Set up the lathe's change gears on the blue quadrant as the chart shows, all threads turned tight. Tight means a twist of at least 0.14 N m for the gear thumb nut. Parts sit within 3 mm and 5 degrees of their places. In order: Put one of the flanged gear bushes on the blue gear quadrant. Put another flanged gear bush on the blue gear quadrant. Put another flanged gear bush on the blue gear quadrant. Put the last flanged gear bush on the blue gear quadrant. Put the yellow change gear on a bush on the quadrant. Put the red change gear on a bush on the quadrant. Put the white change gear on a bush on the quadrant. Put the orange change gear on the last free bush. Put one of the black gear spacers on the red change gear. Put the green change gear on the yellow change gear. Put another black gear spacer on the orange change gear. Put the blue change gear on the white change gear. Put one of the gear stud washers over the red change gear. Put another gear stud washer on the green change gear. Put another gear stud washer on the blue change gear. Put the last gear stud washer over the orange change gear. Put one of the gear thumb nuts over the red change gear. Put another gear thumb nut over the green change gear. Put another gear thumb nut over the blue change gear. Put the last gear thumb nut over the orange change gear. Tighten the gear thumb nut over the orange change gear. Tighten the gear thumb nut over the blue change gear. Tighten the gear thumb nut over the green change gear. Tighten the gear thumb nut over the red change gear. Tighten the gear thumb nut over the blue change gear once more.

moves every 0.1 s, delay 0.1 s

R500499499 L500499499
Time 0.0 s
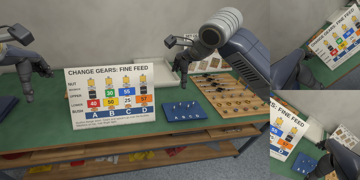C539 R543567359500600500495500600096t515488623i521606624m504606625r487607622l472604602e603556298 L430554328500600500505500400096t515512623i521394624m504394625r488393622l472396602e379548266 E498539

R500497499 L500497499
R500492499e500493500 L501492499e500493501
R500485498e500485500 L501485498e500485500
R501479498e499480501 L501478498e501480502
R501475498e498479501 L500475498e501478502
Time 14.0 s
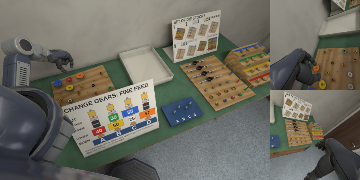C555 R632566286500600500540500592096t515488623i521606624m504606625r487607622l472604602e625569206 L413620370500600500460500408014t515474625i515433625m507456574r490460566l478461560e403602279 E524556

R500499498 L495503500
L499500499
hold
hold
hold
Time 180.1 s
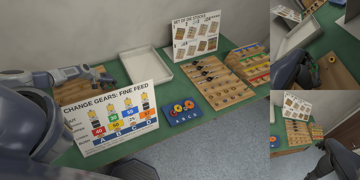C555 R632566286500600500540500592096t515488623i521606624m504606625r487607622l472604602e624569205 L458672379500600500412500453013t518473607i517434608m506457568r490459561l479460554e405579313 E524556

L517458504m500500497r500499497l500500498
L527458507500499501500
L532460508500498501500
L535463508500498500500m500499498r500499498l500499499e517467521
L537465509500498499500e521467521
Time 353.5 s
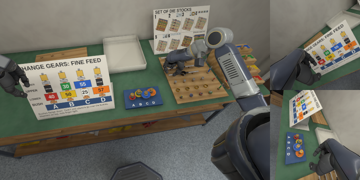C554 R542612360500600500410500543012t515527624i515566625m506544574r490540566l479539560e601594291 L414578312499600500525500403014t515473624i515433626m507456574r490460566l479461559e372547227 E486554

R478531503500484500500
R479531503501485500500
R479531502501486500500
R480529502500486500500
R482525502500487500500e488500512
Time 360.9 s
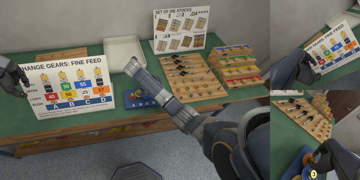C554 R525649364500600500598500521007t515532624i516561626m507545562r490543556l478542551e550613301 L414578312500600500525500403014t515473624i515433626m507456574r490460566l479461559e372547227 E486554

R502500499500516500500e457503487
R501500499500519500500t502509498i501491497e457497492
R501501499500520500500t501505499i500494498e461493497
R501501499500520500500t501506499i500493498m500500501r500500501l500500501e466489501 L502499499
R501500498500521499500t502508498i501492497e468485504
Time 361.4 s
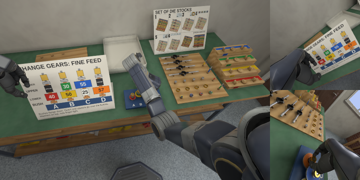C554 R525649364500600500599500489007t515531624i515562625m507545562r490543556l478542551e530614296 L414578312500600500525500403014t515473624i515433626m507456574r490460566l479461559e372547227 E486554

R501500498500526499500t502509497i502490497e468478509
R501501498500527500500t502511497r500501499l501500499e471475513
R500500499500517500500t501509497i501491497
R500500499t501510497i501490497m500500499
hold
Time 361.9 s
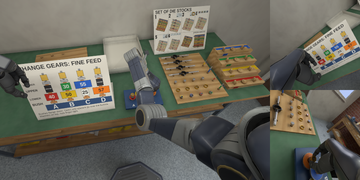C554 R525649364501600500588499453006t517532624i516562625m507545563r490543556l478542551e515604300 L414578312500600500525500403014t515473624i515433626m507456574r490460566l479461559e372547227 E486554

R501500499500500501500i501488497
Rt500507499i501492498
Rt500502499i501498499
Rt500499500i500501500
Rt500498500i500502500
Rt500497500i500503500
Rt500497500
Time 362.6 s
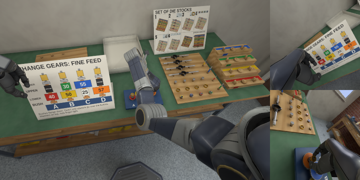C554 R525649364500600500588500453009t517531624i516564626m507545562r490543556l478542551e515604300 L414578312500600500525500403014t515473624i515433626m507456574r490460566l479461559e372547227 E486554

hold
Rt499498500m500499505r500500503l500499501
R502499499500497500500i499501500m500499506r500498506l500498505
R502499499500485500500m500500507r500499503l500499504
R501500499500471500500r500498505l500500504
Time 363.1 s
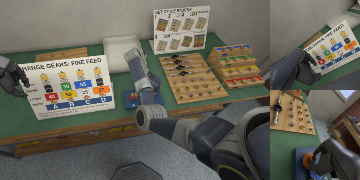C554 R525649364500600500590500457013t516527624i515567625m507544567r490542560l478540554e515605300 L414578312500600500525500403014t515473624i515433626m507456574r490460566l479461559e372547227 E486554

R502500499500459500500m500501504r500499504l501499504
R502500499500451500500r500499504l501499504
R501500499500447500500
R501500499500447501500m499500502r500500502
R501500500500447501500
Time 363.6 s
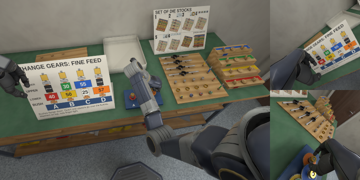C554 R525649364500600500592500540014t516527624i515567625m507545572r490541565l479539559e525618284 L414578312500600500525500403014t515473624i515433626m507456574r490460566l479461559e372547227 E486554

R501500500500447500500t499499500m500499501
R501500499500447500500m500499501
R502500499500448501500
R502500499500448501500
R502500500501449501500
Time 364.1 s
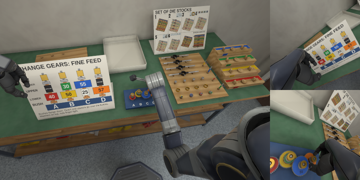C554 R524649364501600499516501599014t515526624i515567625m506544574r490541566l479539559e540626269 L414578312500600500525500403014t515473624i515433626m507456574r490460566l479461559e372547227 E486554

R502500500501450501500e510499508
R501500500500450501500
R502500500499449501500
R501499500499447501500
R501499500500447501500
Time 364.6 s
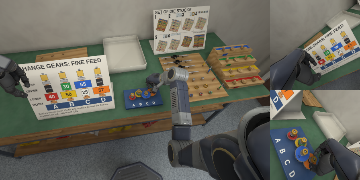C554 R524649364501600500429501570014t515526624i515567625m506543574r490541566l479539559e544625274 L414578312500600500525500403014t515473624i515433626m507456574r490460566l479461559e372547227 E486554

R501499500500447502500
R502499499499447501500
R502498499499446500500
R501498499500446500500
R501499499500448501500
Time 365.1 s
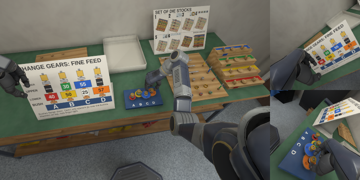C554 R524649364501600500403501476014t515526624i515567625m506543574r490541566l479539559e547616298 L414578312500600500525500403014t515473624i515433626m507456574r490460566l479461559e372547227 E486554

R501499499499453501500
R501499498500459500500e504473528
R500499499501462500500e510474525
R501499499500465500500e511472523
R502499499500470500500e506475519
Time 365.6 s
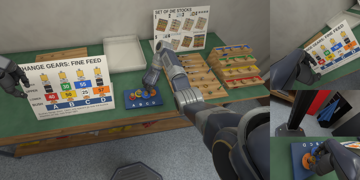C554 R524649364500600500452500413014t515526624i515567625m506543574r490541566l479539559e551601315 L414578311500600500525500403014t515473624i515433626m507456574r490460566l479461559e372547227 E486554

R502500499500483500500
R501500499
hold
hold
Rt500504500i500495500
hold
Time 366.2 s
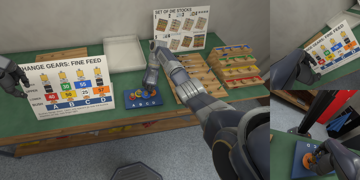C554 R525649363500600500471500404014t515526624i515567625m506543574r490541566l479539559e552595319 L414578312500600500525500403014t515473624i515433626m507456574r490460566l479461559e372547227 E486554

Rt500504500i500495500
Rt500504500i501495500
Ri500499500
Rt500502499i501495498r500500499
Rt500506498i501491497m500500498r500500497l500500498
Rt501510497i502488496m500500497l501500497
R501499499500503500500m500500497r500500497
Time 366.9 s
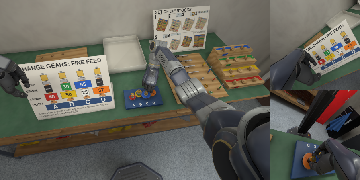C554 R525649363500600500471500404007t515530624i516562625m506544574r490541565l479539559e552595319 L414578312500600500525500403014t515473624i515433626m507456574r490460566l479461559e372547227 E486554

R501499499500515500500t501510497m500500497r500500497l501501497
R501499499500529500500m500500497r500500497
R501500499501541500500m500500497r500500497l500500498
R501500499501549500500m500500497r500500497l500500498
R501499499500552501500e513532465
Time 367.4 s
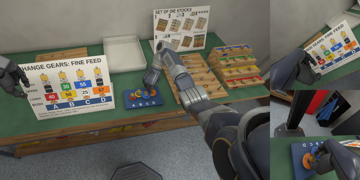C554 R525649363501600500436501423006t515531624i516561625m506544569r490541560l479540554e556602314 L414578311500600500525500403014t515473624i515433626m507456574r490460566l479461559e372547227 E486554

R501500499500553501500m500500497r500501497l500501498
R501500499500553500500
R500500499500553500500t503510498m500500497
R500500499500553500500
R501500499500553500500t503511497i501490497m500501498r499501499l500501499
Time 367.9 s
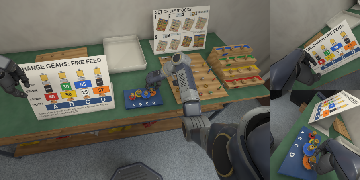C554 R524649364500600500401500512006t514531624i516561625m506544565r490541557l478541552e558619291 L414578312500600500525500403014t515473624i515433626m507456574r490460566l479461559e372547227 E486554

R501500499500553500500
R500500499500553499500
R500500499500552499500
R500500499500550500500
R500501499500550500500
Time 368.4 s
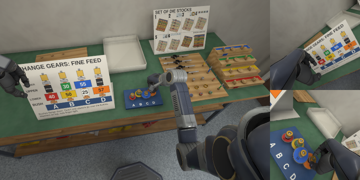C554 R525649364500600500456500590007t515531624i516561625m506545563r490542556l478542551e551626271 L414578312500600500525500403014t515473624i515433626m507456574r490460566l479461559e372547227 E486554

R500501499500550499500
R499500499500551499500
R499500499499553499500e484494527
R500500499499553499500
R500500499499553499500
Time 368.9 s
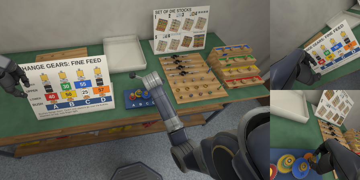C554 R525649364499600500549500587007t515531624i516561625m506545563r490542556l478542551e547625274 L414578312499600500525500403014t515473624i515433626m507456574r490460566l479461559e372547227 E486554

R500500500499554499500
R500500499499553499500
R499500499499543499500
R500499499499533499500
R500499500499528500500t504511497r500501500e473483516
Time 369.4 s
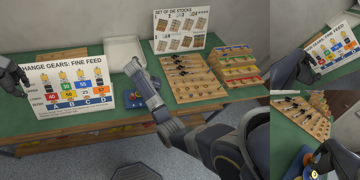C554 R525650364500600501599500512007t514531624i516561625m506545563r490542556l478542551e534617292 L414578312500600500525500403014t515473624i515433626m507456574r490460566l479461559e372547227 E486554

R500499500499527500500e463481510
R500499499499528500500e460476511
R499500499499529500500e465472515
R498500499499520500500
hold
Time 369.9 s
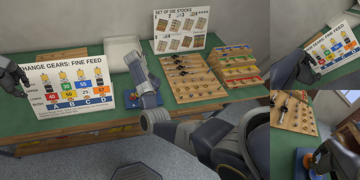C554 R526650364500600501591500459007t514531624i516560625m506545563r490543556l478542551e517607299 L414578312500600500525500403014t515473624i515433626m507456574r490460566l479461559e373547227 E486554

hold
hold
Rt504508498i501492498
Rt501503499i500497499
Rt499499500i500501500
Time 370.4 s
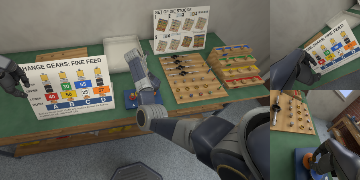C554 R525649364500600501588500453007t515531624i515561625m506545563r490543556l478542551e516605300 L414578312500600500525500403014t515473624i515433626m507456574r490460566l479461559e372547227 E486554

Rt499498500i500501500
Rt500496500i500502500
Ri500502500
Rt500499500
hold
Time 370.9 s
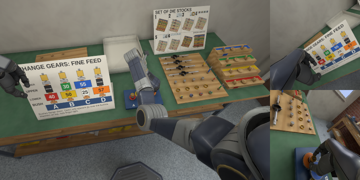C554 R525649364500600500588500453013t515527624i515565626m506545563r490543556l478542551e516605300 L414578312500600500525500403014t515473624i515433626m507456574r490460566l479461559e372547227 E486554

R501499499500499500500i500501499m500500501r500500501l500500501
R502499499500488500500t500499501i500502500m500499505r500499502l500498504
R502500499500474500500t500499500m500500504l500499503
R502500499500461500500m500500504r500497504l501498505
R501500499500452501500m500500504r500499506l501499504
R501500499500448501500m500501504r500499505l501499504
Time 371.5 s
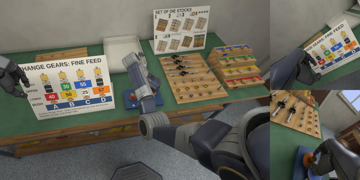C554 R525649364500600500599500487014t515527624i515567626m506544567r490541559l478540555e519612292 L414578312500600500525500403014t515473624i515433626m507456574r490460566l479461559e372547227 E486554

R501500500500447500500m500500502r500501503
R501500500500447500500m500500502r500500502l501500502
R501500499500447500500t500499501m500500502r500500502
R501500499500447500500
R501500499500447501500m500500502
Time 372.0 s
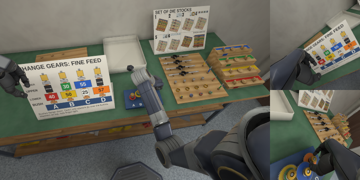C554 R524649364500600499565500576014t515527624i515567626m507544572r490540565l479539560e535624274 L414578312500600500525500403014t515473624i515433626m507456574r490460566l479461559e372547227 E486554

R502500499500448501500
R502500500501449501500
R502500500501449501500m500499501e513500506
R502500500500448501500
R502500500499447501500
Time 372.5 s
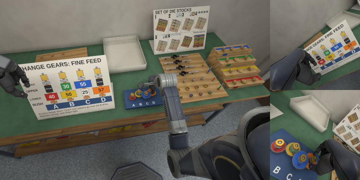C554 R524649364501600500472500596015t515526625i515567626m507544574r490540566l479539560e544626268 L414578312500600500525500403014t515473624i515433626m507456574r490460566l479461559e372547227 E486554

R501499500500447502500
R502499500500447502500
R501499500499447501500
R501499500499447500500
R502499499500447501500
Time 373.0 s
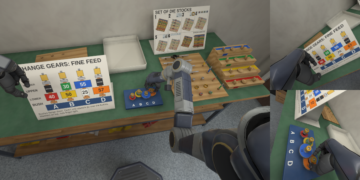C554 R524650364501600500404500529014t515526625i515567626m507543574r490540566l479539560e547621287 L414578312500600500525500403014t515473624i515433626m507456574r490460566l479461559e372547227 E486554

R502498499500446501500
R501498499500447500500
R501499498499452500500
R501500497499457500500
R500500498500461500500e504473525
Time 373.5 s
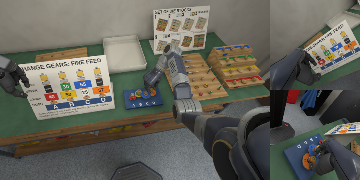C554 R524649364500600500423500437013t515526625i515566625m507543574r490540566l479539560e550607309 L414578312499600500525500403014t515473624i515433626m507456574r490460566l479461559e372547227 E486554

R500499499501464501500e508473523
R502499500501470501500e506476519
R502499500500483500500
hold
R500499498500499500500
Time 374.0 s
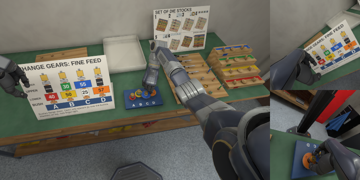C554 R525649364500600500470500404014t515526625i515567626m507543574r490540566l479539560e552595319 L414578312500600500525500403014t515473624i515433626m507456574r490460566l479461559e372547227 E486554

hold
hold
R501500499t500506500i500495500
hold
Rt500506500i500494500
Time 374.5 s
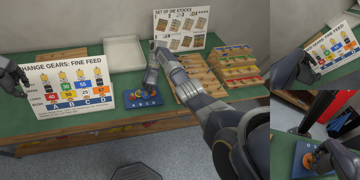C554 R525649363500600500471500404010t515529625i515565626m507543574r490540566l479539560e552595319 L414578312500600500525500403014t515473624i515433626m507456574r490460566l479461559e372547227 E486554

Rt500501500i500494500
Rt500504499i500496499
Rt500509497i501492497m500500498r500500499l500500498
Rt501514496i502489496m500500497r500500497l500500497
Ri502489496m500500497l501500497
R500499499500503500500m500500497r500500497l501501497
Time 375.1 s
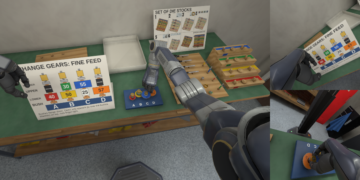C554 R525650363500600500471500404006t515531625i515561626m507544572r490540564l479539557e552595319 L414578312500600500525500403014t515473624i515433626m507456574r490460566l479461559e372547227 E486554

R500499499500515500500m500500497r500500497
R501499499500529500500m500500497l500500498
R501499499501542500500m500500497r500500497l500500498
R501500499501550500500
R501500499500552501500m500500497r500501497l500501498e512532464
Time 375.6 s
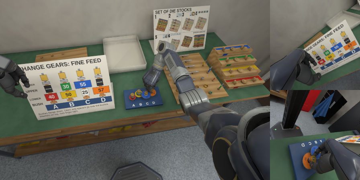C554 R524650364501600500429501430006t514532625i516561625m507544567r490540559l479540554e556602313 L414578311500600500525500403014t515473624i515433626m507456574r490460566l479461559e372547227 E486554

R501499499500553500500
R500499499500553500500t503512497m500500497l500501498
R500500499500553500500m500501498r500501499
R500500499500553500500
R500500499500553500500
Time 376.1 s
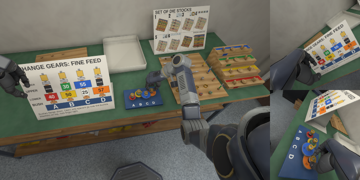C554 R525650364500600500402500522006t514531625i516561625m507544563r490541557l478541551e557619291 L414578312500600500525500403014t515473624i515433626m507456574r490460566l479461559e372547227 E486554

R500500499500553500500t503512496r499501499l500501500
R500500498500552500500
R500500499500551499500
R499500499500551499500
R499500499500551499500e488502490
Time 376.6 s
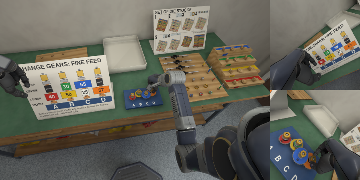C554 R525650364500600499465501594006t514532624i516562625m507545563r489542556l478542551e551626271 L414578312500600500525500403014t515473624i515433626m507456574r490460566l479461559e372547227 E486554

R499500499500550499500
R499500499500551499500
R499500500500553499500
R499500500500553498500
R500500500499553498500
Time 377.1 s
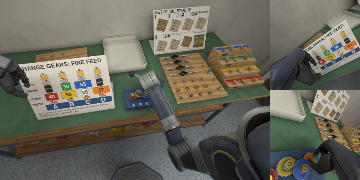C554 R525650364499600500558500582006t514532624i516561625m507545563r489542556l478542551e545626274 L414578312499600500525500403014t515473624i515433626m507456574r490460566l479461559e372547227 E486554

R500500500499553499500t504512497m500500499
R500499499499552499500
R499499499499545499500
R499499499499536499500
R500499500499531500500e474481519
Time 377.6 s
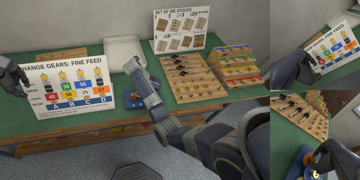C554 R525650364500600501600500504007t514531624i516561625m507545562r489542556l478542551e532617292 L414578312500600500525500403014t515473624i515433626m507456574r490460566l479461559e372547227 E486554

R501499500499531500500e464477515
R500499499499532500500e462472515
R498499499499526500500e471474514
R498499499499513500500t506514496i501491497
hold
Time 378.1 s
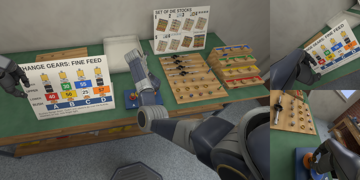C554 R525650364500600500588500453006t514532624i516561625m507545562r489542556l478542551e517606300 L414578312500600500525500403014t515473624i515433626m507456574r490460566l479461559e373547227 E486554

R500499499
Rt503512497
Rt501506498i501494498
Rt499500500i500499500
Rt500498500i500501500
Rt500497500i500502500
Rt500496500i500503500
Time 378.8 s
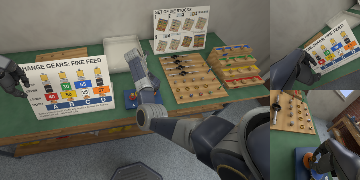C554 R525650364500600500588500453009t516530624i515564625m507545562r489542556l478542551e516604300 L414578312500600500525500403014t515473624i515433626m507456574r490460566l479461559e372547227 E486554

Rt500497500
Rt500498500m500500502r500499501l500499501
Rm500499506r501497503l500500503
R501500499500494500500i500501500m500498507r500498506l500499504
R501500499500481500500m499499507l501498506
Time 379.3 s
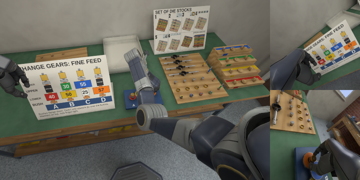C554 R525650364500600500589500454013t515527624i515567626m507544566r490540558l478542553e516604300 L414578312500600500525500403014t515473624i515433626m507456574r490460566l479461559e372547227 E486554

R502500499500468500500m499500505r500500503l501498503
R502499499500456500500m500501504r500500502l500500502
R501499499500449500500m500500502r500500502l500500502
R501500499500447500500m500500502r500500502l501499502
R501500499500447500500r500500502
